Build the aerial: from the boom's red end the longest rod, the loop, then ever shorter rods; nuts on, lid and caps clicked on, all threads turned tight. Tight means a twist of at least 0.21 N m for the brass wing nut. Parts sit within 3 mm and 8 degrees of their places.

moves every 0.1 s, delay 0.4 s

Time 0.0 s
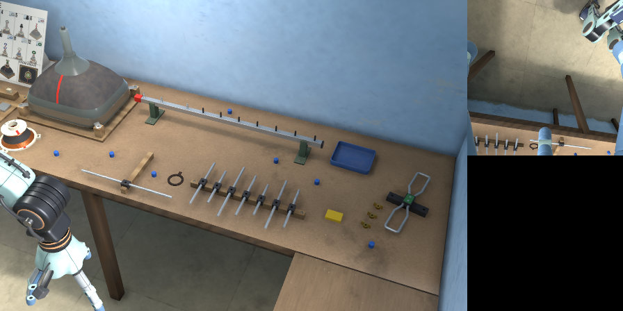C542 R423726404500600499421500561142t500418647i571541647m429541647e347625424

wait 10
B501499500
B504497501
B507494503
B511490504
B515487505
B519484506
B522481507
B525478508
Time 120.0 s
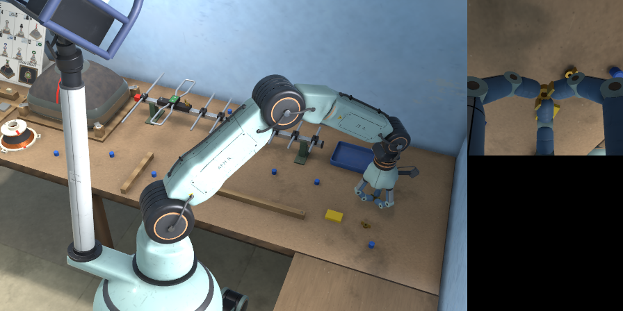C542 R605773512500600500451500413009t500486632i511507632m490506631e529674495

R450498536500486500500m505497497
R448500537500485500500
R447500536500484501500
R448501536500484501500
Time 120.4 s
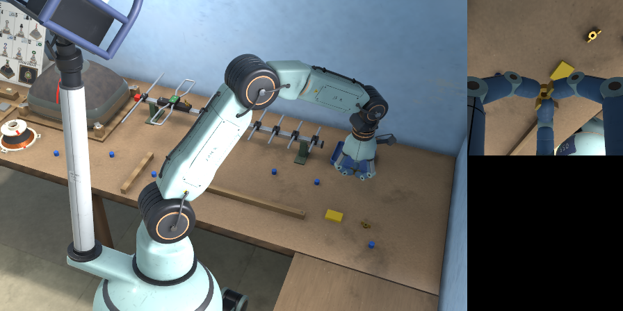C542 R588759524500600500469500405009t500486632i511506632m491506631e514662498

R448501537501483501500
R448500536501483501500
R449500536500483501500
R449500536500482501500
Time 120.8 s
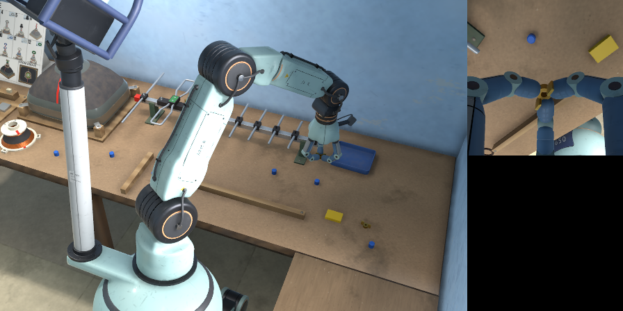C542 R565759540501600499492499400009t500486632i511506632m491506631e500656501

R448500536500482501500
R448499536501482501500
R448500537501482501500
R450500536500483501500
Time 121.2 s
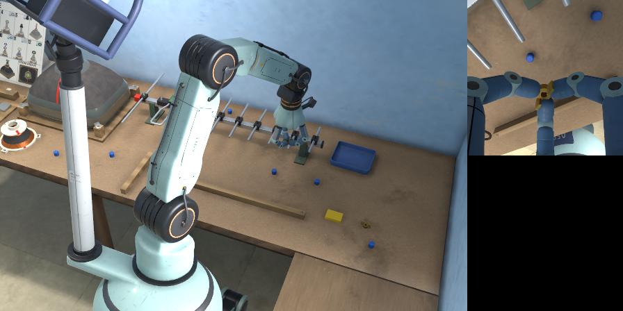C542 R542759556501600499518499402009t500486632i511506632m491506631e490652502

R449500536500483501500
R449500536501483501500
R449500536501483501500
R449500537501484501500
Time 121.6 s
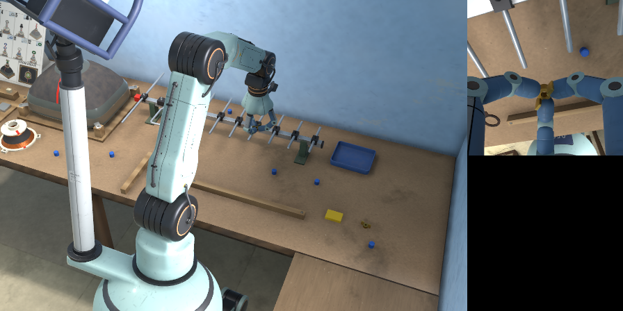C542 R519759572501600499545499411009t500486632i511506632m491506631e484652505

R448500537500485501500
R449500536500485500500
R449500536501485500500
R448500536501486501500
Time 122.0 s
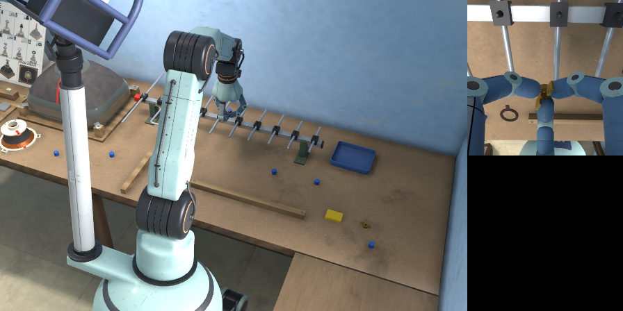C542 R494759590500600500569500427009t500486632i511506632m491506631e478656514

R449500536501487501500
R449500537501488501500i494493494
R450503536500489501500
R451507534500491501500
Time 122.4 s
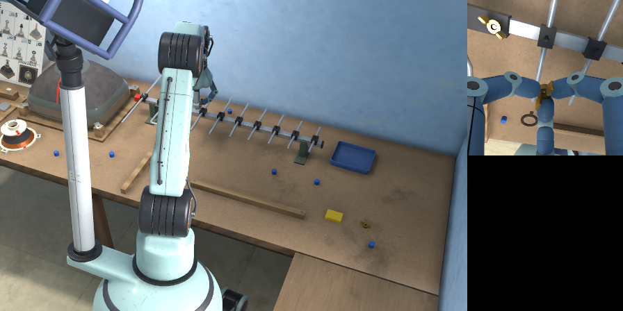C542 R474759604501600500582499442009t500486632i511506632m491506631e473661523

R461512527501493501500
R477518517501495500500
R490517508
R497509502
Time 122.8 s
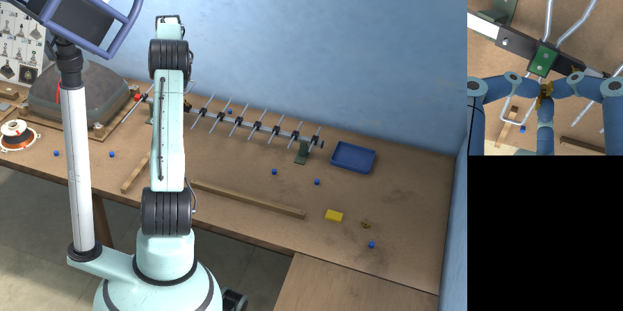C542 R451760620500600499591499458009t500486632i511506631m491506631e463672536

hold
hold
Ri494494495m504496497
R500501500
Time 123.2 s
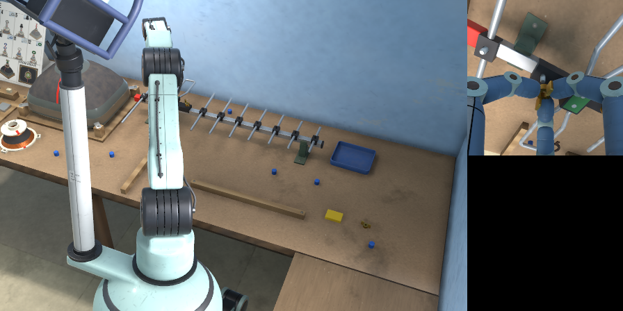C542 R441767627500600500593500463009t500486632i511506631m491506631e457683543

R500503500
R500505500
R500506500
R500506499
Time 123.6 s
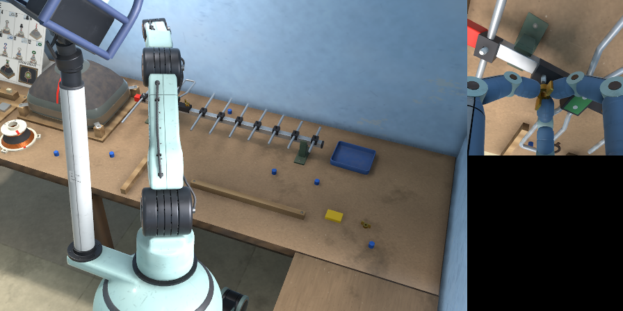C542 R441767627500600500593500463009t500486632i511506631m490506631e457683543

R500505499
R500505500
R500506500
R500506500
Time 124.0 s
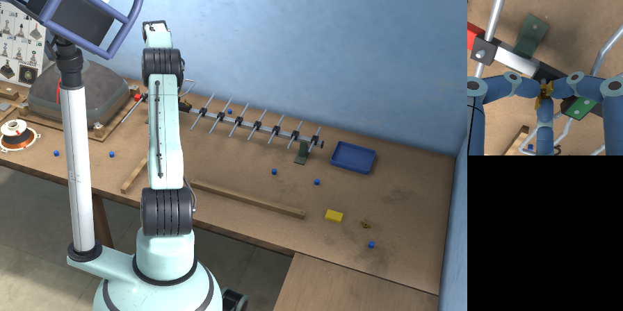C542 R441769627500600500593500463009t500486632i511506631m490505631e457684544

R500504500
R500502500
hold
Rm504497498
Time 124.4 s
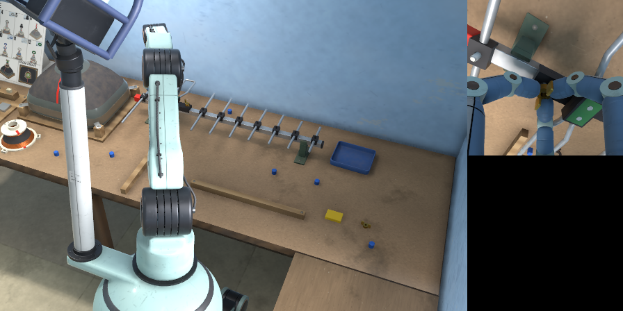C542 R441771626500600500593500463009t500486632i511506631m490505631e457684544

R500500500
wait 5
Rt500503498i497497498m502499499
Rt500500499i499500500m501500500
R500500500t500498500i502501500m498501500
Rt500496500i504502500m496502500
Rt500493501i507504500m491505500
Rt500492500i508504500m491505500
Rt500497501i505503501m494503501
Ri502501501
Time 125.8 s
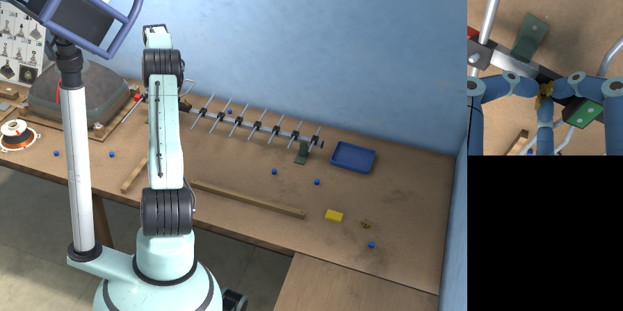C542 R441772626500600500593500463012t500484632i512507632m490506632e457684544

Rt500501500
R500499500
R500493500
R500484500
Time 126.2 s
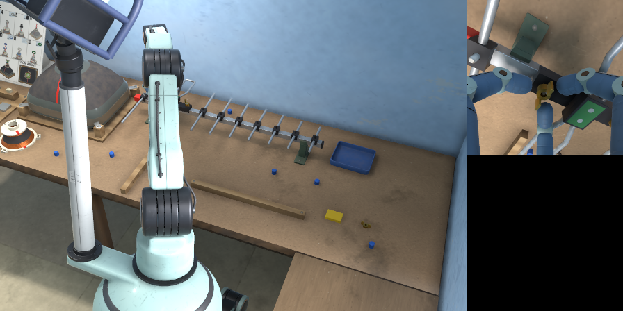C542 R441772626500600500593500463028t500478633i519511632m481511633e457684544

R508479494500501500500
R521479483500504500500
R535483472500507500500
R544490466500509500500
R547496463500511500500
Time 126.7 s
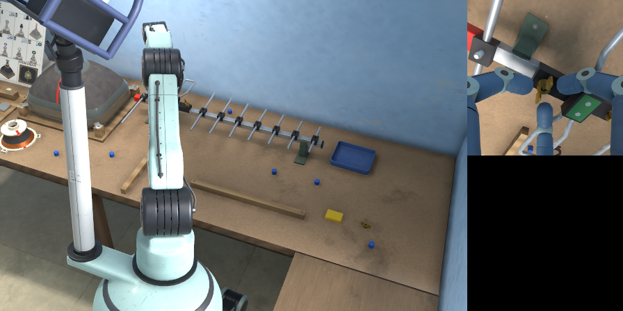C542 R441768627500600500593500463028t500478632i519511633m481511633e457683543

R548499462499512500500
R549500461499512500500
R549500461499513500500
R548500462499514500500
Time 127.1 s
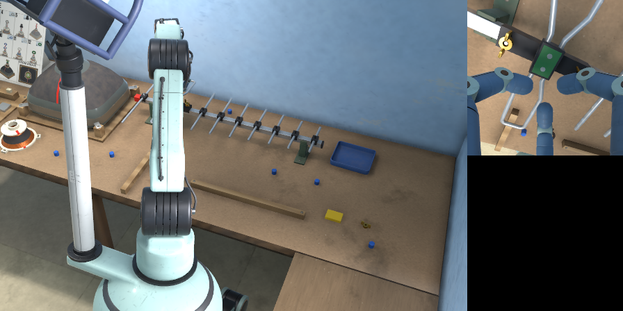C542 R458761614500600501588500453028t500478632i519511633m481511633e467666530

R548500463499515499500
R548500462499516499500
R548500462500516499500
R548500463500516500500
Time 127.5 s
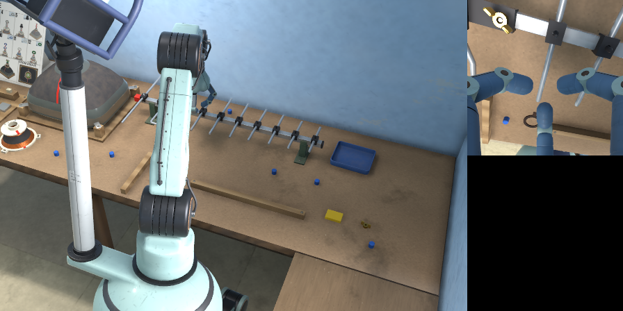C542 R479761596499600500577501437028t500478632i519511633m481511633e475657517

R549500462499516500500
R548501462499517499500
R548501463499517499500
R548500463499517499500
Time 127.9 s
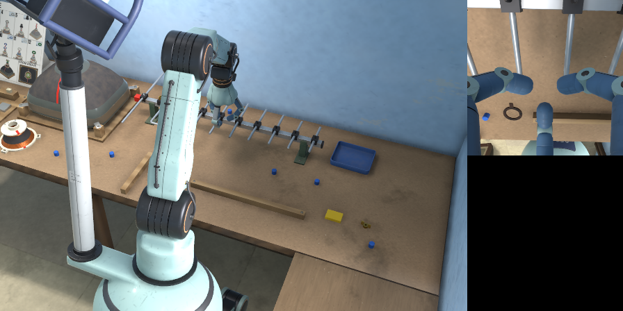C542 R501761580499600501560501420028t500478632i519511633m481511633e479652507

R549500462499518499500
R548500462499518499500
R549500462499517500500
R549500462499517500500
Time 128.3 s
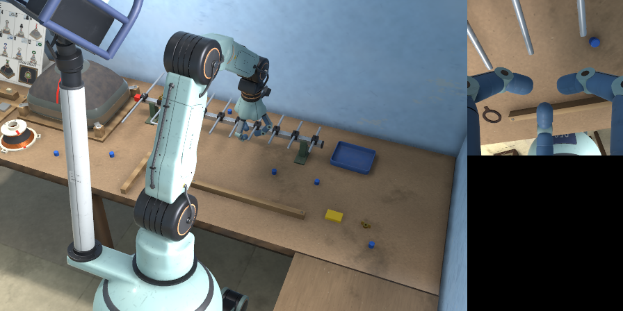C542 R520761565499600501540501408028t500478632i519511633m481511633e482650502

R549501463500517499500
R549500463500516499500
R548500463499516499500
R549500463499516499500
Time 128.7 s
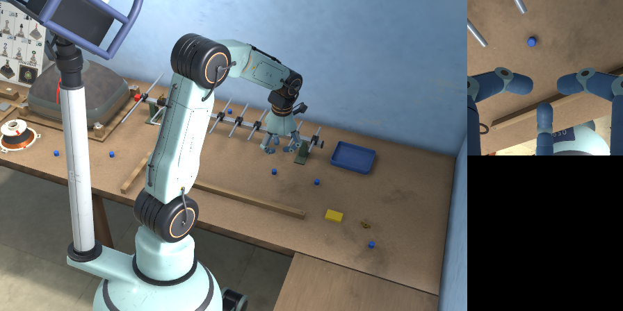C542 R541761548499600500514500401028t500478632i519511633m481511633e487650499

R549500463499515499500
R549501462499514500500
R549502463499513500500
R547509464500513499500
